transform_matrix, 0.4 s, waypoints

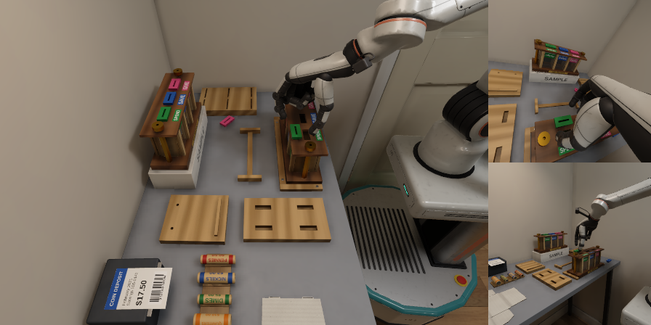R 539 80 174, 14 15 -98, 86 -51 4, 45, tips 22 19 176, 22 108 171, 9 62 105, -14 57 94, -30 55 84. Base. Camera 610 644 620, 9 -67 -73, -100 -10 -3
matrix: 0.498 0.856 0.136 0.539 0.845 -0.515 0.146 0.080 0.195 0.042 -0.980 0.174; gripper: 0.045; thumb: 0.022 0.019 0.176; index: 0.022 0.108 0.171; middle: 0.009 0.062 0.105; ring: -0.014 0.057 0.094; little: -0.030 0.055 0.084
base: 0.000 0.000 0.000

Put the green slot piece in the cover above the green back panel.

matrix: 0.085 0.995 0.059 0.540 0.995 -0.089 0.053 0.080 0.058 0.054 -0.997 0.164; gripper: 0.031; thumb: 0.022 0.029 0.158; index: 0.023 0.099 0.156; little: -0.030 0.056 0.084
